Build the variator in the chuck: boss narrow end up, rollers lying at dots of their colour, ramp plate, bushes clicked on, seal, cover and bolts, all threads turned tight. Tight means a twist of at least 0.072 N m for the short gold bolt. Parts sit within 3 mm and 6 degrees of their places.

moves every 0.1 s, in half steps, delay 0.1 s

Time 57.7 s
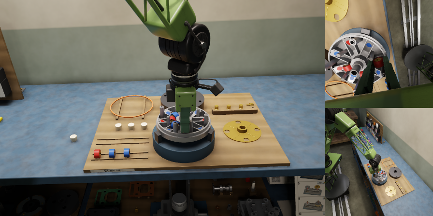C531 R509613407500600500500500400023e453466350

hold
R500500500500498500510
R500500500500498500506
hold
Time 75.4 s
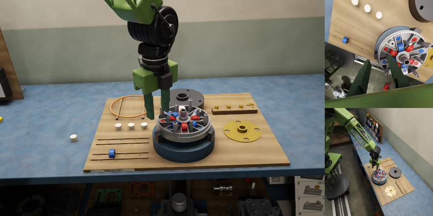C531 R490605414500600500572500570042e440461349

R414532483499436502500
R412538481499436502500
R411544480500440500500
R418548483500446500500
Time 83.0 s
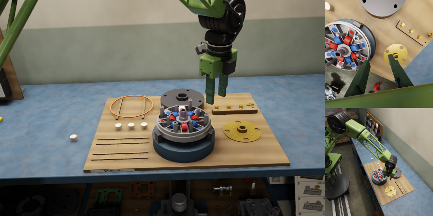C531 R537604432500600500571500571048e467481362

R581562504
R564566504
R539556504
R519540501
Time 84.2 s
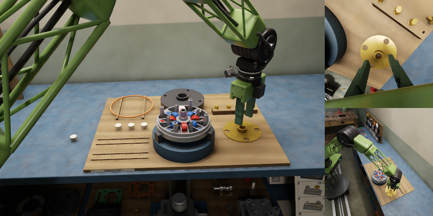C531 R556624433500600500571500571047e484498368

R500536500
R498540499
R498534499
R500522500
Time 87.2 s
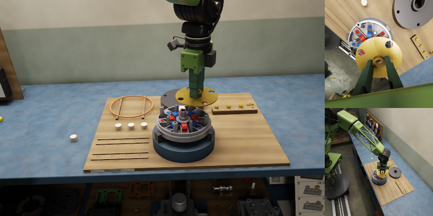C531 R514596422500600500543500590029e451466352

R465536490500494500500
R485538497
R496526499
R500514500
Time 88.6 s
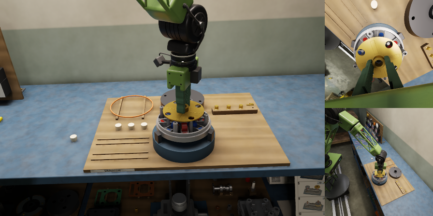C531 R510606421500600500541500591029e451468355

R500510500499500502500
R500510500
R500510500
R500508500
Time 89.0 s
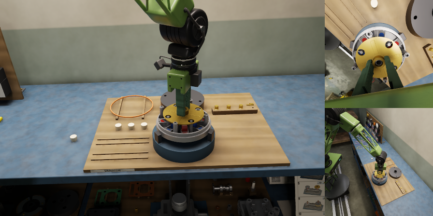C531 R510608421499600500541501591029e452469356

R500506500
hold
hold
hold
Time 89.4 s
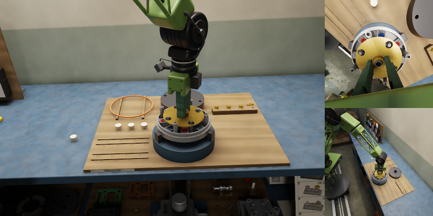C531 R510610421499600500541500591029e453470356

R500500500500500500511
hold
hold
hold
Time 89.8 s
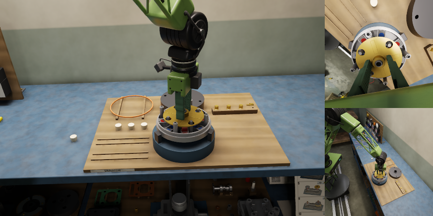C531 R510609421500600500541500591040e453470356

R500496500
R500480500
R495464504500496500500
R479452512500490500500
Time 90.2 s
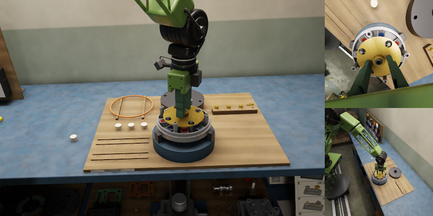C531 R510607421499600500541501591040e452469356

R459456527500482500497
R434476544500474500500
R416502555500468500500
R412526558500464500500
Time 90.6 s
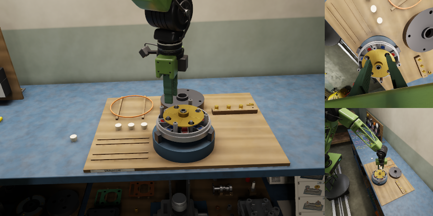C531 R496600430500600500523500597037e442466357

R418546552500462500500
R432568547500464500500
R444580536502468501500
R466584523502476501500
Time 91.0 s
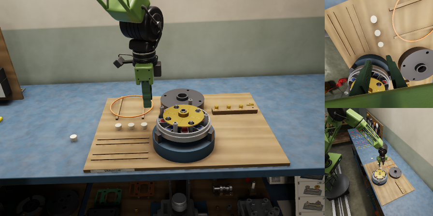C531 R482611439500600499499501600037e438469365

R483574510500484500500
R495554504
R500530500
R501512498
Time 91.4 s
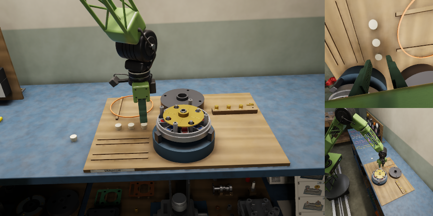C531 R479626441500600499489501599037e440476375

hold
hold
hold
R500514500500500500497
R500526500500500500494
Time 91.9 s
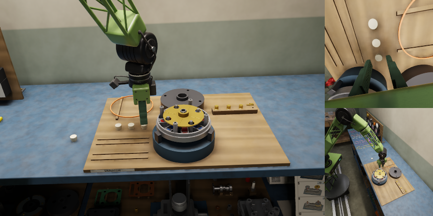C531 R479626441500600500490500599037e441477376

R503530500
R501524498
R500516500
hold
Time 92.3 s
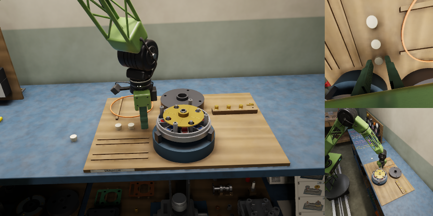C531 R479632441500600500490500599031e442479378

hold
R500500500500500500469
hold
hold
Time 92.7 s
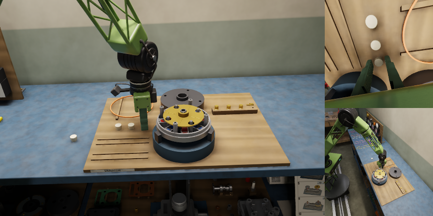C531 R479632441500600500490500599028e442479378

hold
hold
hold
hold
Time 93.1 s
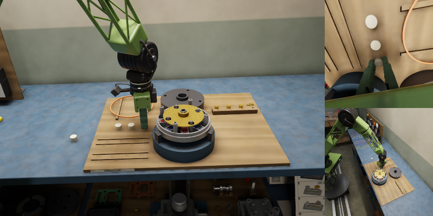C531 R479632441500600500490500599020e442479378

hold
R501486498
R503466500
R511438495
R523420492
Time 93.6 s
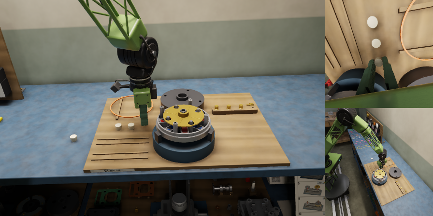C531 R480627441500600500490500599020e442478377

R542412483
R558416480
R572428475
R577442474
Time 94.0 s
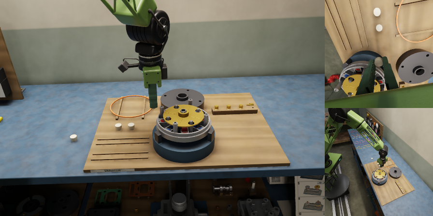C531 R490609437500600500490500599020e441470366

R575462475
R562482478
R537504487
R516518494
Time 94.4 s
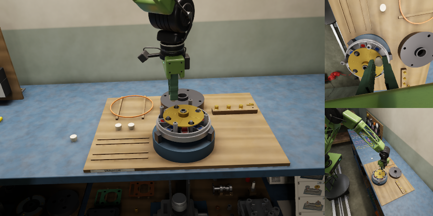C531 R504602432500600500490500599020e447469360

R504514501
hold
hold
hold
R500504500
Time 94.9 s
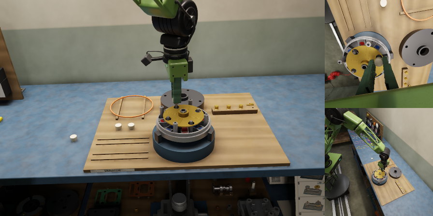C531 R505605432500600500490500599020e449470361

R500508500
R500512500
R500512500
R500508500
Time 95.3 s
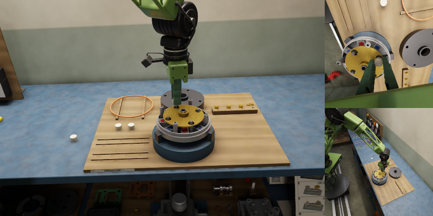C531 R505606432500600500490500599020e449471361

hold
hold
R500508500
R500516500
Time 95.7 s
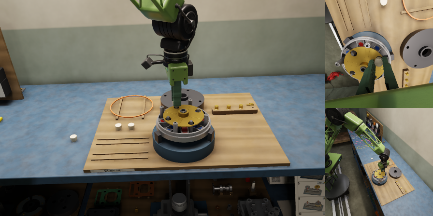C531 R505607432500600500490500599020e450471362

R500520500
R500518500
R500518500
R501522498
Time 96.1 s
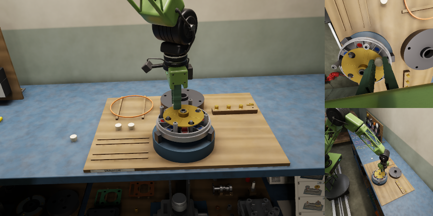C531 R505610432500600500490500599019e450472363

R501524498
R500522500
R500516500
R500508500
R501502498
R501496498
hold
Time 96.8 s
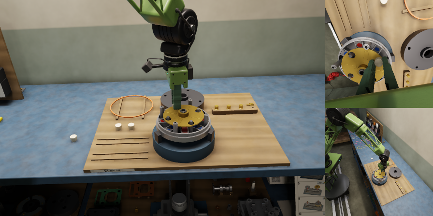C531 R505610432500600500489500599020e450472363

R500494500
hold
hold
R500500500
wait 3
R500500500500500500510
R500500500500500500509
hold
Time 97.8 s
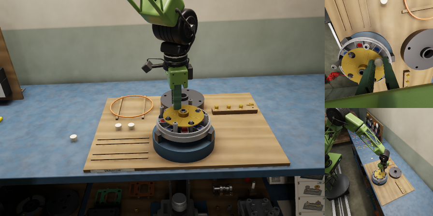C531 R505610432500600500489500599026e450472363

hold
R500494500
R500478500
R494464501500500500503
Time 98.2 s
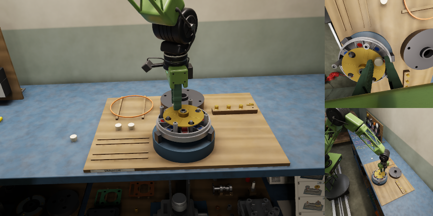C531 R505609432500600500489500599029e450472362

R478458504
R455468512500500500507
R428490518
R410514522
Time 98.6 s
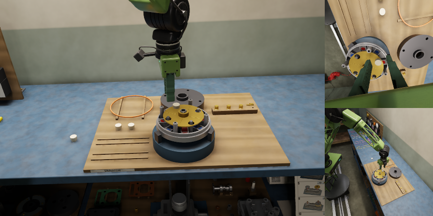C531 R498601434500600500489500599038e445468360

R404534524
R409548524
R416560521
R428568518
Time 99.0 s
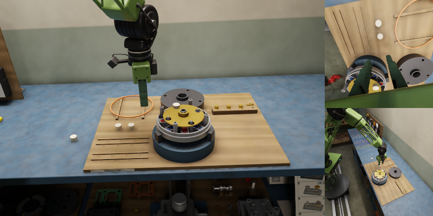C531 R479609439500600500489500599038e436467365

R449572513
R470564508
R488548503
R494528501
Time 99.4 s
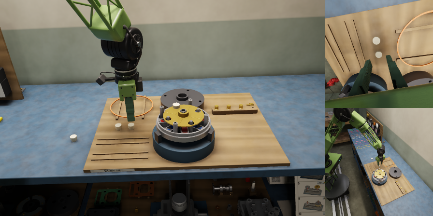C531 R469624441500600500489500599038e434472374

hold
hold
hold
R500514500500500500496
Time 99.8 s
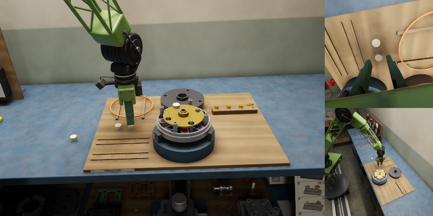C531 R469626441500600500489500599038e434474376

R500526500500500500493
R500530500
R500524500
R500516500
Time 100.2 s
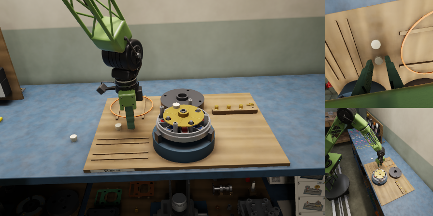C531 R469631441500600500489500599031e436476378

R500508500
hold
R500500500500500500469
hold
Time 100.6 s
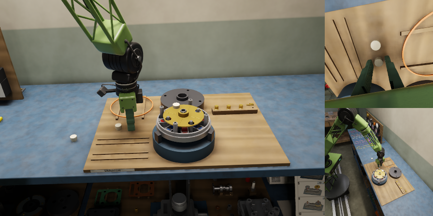C531 R469632441500600500489500599031e436477379

hold
hold
hold
hold
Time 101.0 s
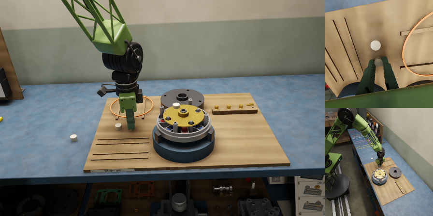C531 R469632441500600500489500599020e436477379

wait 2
R501486498
R505466496
R517440487
R530422475
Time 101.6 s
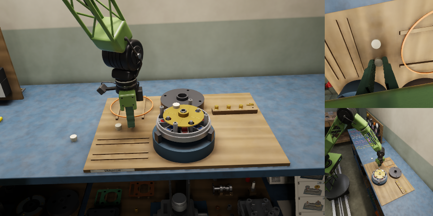C531 R469629441500600500489500599020e436475377

R545414461
R558420453
R564430448
R570436444
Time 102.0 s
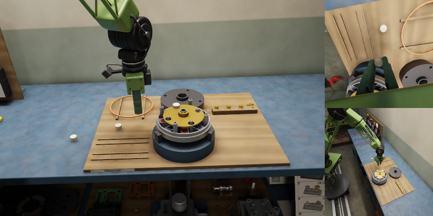C531 R478612433500600500489500599020e436467364

R572446444
R571460442
R557486452
R542510466
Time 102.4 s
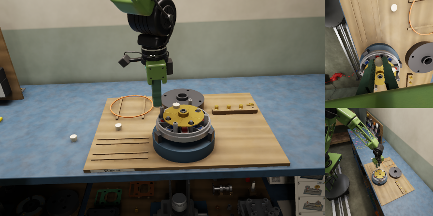C531 R493600421500600500489500599020e440462352

R522526484
R507526493
R500516500
hold
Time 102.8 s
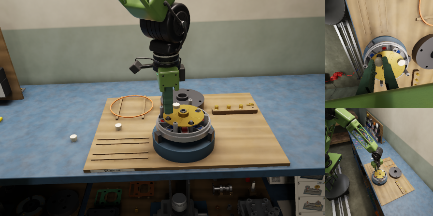C531 R499604416500600500489500599020e444463351

hold
hold
R500502500
R500508500
R500512500
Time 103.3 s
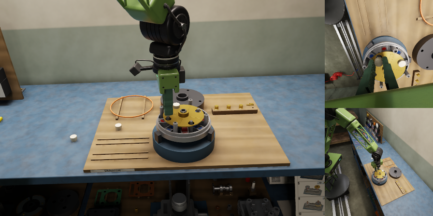C531 R499605417500600500489500599020e445463351

R500512500
R500508500
hold
hold
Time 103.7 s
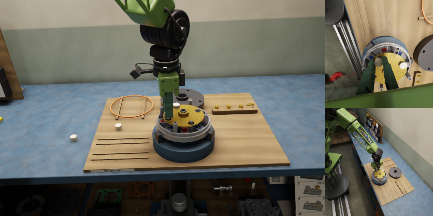C531 R499607417500600500489500599020e445464352

hold
R500508500
R500516500
R500520500
R500518500
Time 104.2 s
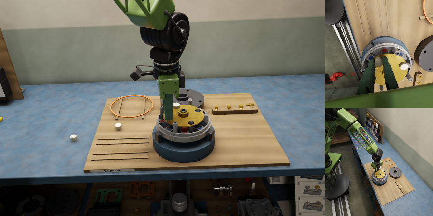C531 R499609417500600500489500599020e446465353

R500518500
R500522500
R500524500
R500522500
R500516500
R500508500
R500502500
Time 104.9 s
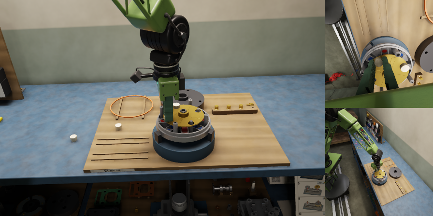C531 R499610417500600500489500599019e446465354

R500496500
R500494500
hold
hold
R500500500
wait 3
R500500500500500500510
R500500500500500500509
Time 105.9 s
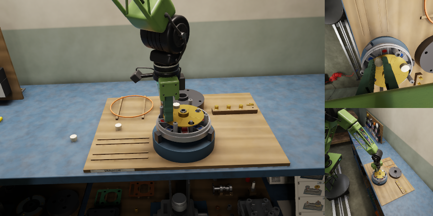C531 R499610417500600500489500599020e446465353

hold
hold
R500494500
R500480500
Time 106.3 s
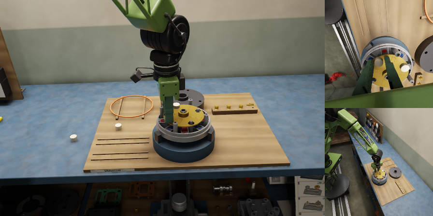C531 R499609417500600500489500599029e446465353

R493468503500500500503
R480466510
R464476523500500500507
R442492537
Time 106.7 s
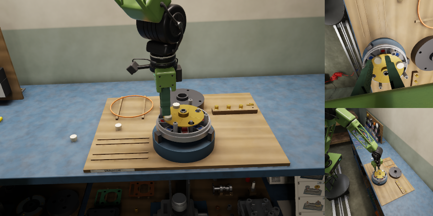C531 R496604418500600500489500599034e443463351

R425508547
R418520549
R419530548
R422538547
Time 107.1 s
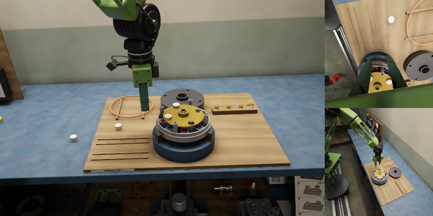C531 R480606428501600500489500599037e436462356

R425544547
R427550544
R435554539
R452556529
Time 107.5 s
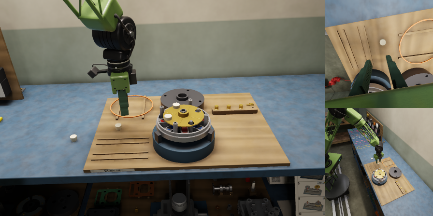C531 R464616438501600500489500599037e429466367

R469552519
R484538508
R496524502
hold
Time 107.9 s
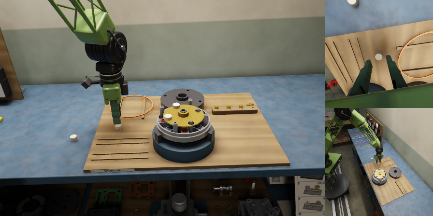C531 R458626441500600500489500599037e428472376

R500502500
hold
hold
R500512500500500500497
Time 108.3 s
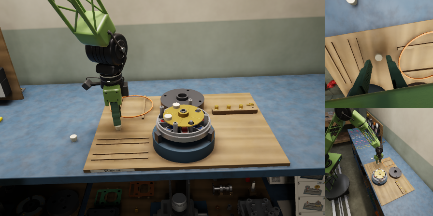C531 R458626441500600500489500599037e428472376

R498526499500500500494
R498530499
R498526499
R500516500
